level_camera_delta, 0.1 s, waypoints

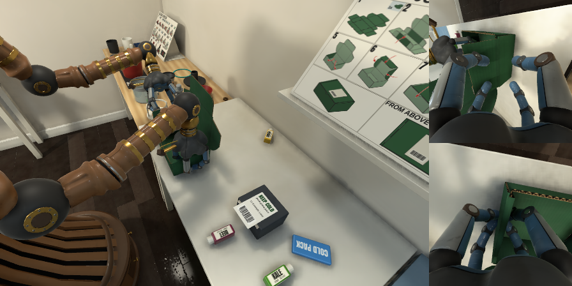R -71 631 518, 0 100 0, 13 0 99, 8, tips 0 -15 173, 13 4 172, 1 13 171, -13 -6 170. L -195 543 754, 33 70 -64, -86 51 11, 74, tips 0 47 179, 47 0 179, 0 -47 179, -47 0 179. Base. Camera 651, 2 70 72, 100 -3 0

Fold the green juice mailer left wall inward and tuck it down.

R499508500500500501492t500509495i486496492m500486492r511506494 L509505481493500496500i500500500m501499501r500500500 B500500500
